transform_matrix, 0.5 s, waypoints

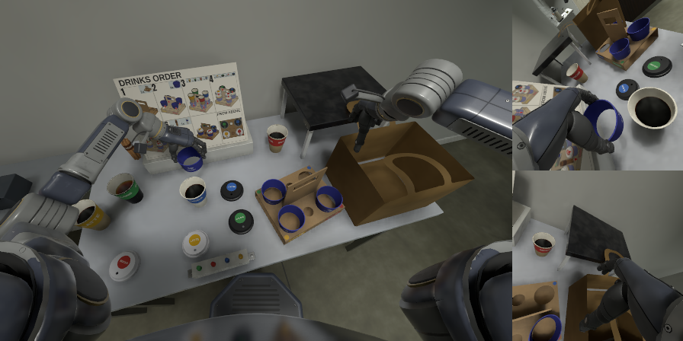R 501 -279 322, -1 0 -100, 98 -20 -1, 96, tips 15 -12 123, 23 106 124, 6 106 126, -10 40 66, -21 39 59. L 540 240 160, 0 1 -100, -25 97 1, 83, tips 16 2 125, 23 -97 126, 6 -95 126, -10 -42 56, -22 -42 51. Base. Head 0 56. Camera 105 0 720, 56 0 -83, 0 -100 0
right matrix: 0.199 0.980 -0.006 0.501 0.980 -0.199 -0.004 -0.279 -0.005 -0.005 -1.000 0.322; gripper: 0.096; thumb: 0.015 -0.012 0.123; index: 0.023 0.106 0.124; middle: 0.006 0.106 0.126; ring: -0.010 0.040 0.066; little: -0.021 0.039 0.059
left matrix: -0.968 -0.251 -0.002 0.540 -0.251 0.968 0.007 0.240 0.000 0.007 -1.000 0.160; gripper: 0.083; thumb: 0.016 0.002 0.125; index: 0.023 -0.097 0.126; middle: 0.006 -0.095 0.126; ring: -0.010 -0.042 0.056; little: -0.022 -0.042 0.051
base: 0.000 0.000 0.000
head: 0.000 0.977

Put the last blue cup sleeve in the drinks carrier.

right matrix: 0.199 0.980 -0.006 0.501 0.980 -0.199 -0.002 -0.280 -0.003 -0.006 -1.000 0.322; thumb: 0.015 -0.013 0.123; middle: 0.006 0.106 0.125
left matrix: -0.968 -0.252 0.001 0.562 -0.252 0.968 0.004 0.115 -0.002 0.003 -1.000 0.161; gripper: 0.068; thumb: 0.015 -0.008 0.127; index: 0.023 -0.094 0.127; middle: 0.006 -0.088 0.125; ring: -0.010 -0.044 0.055
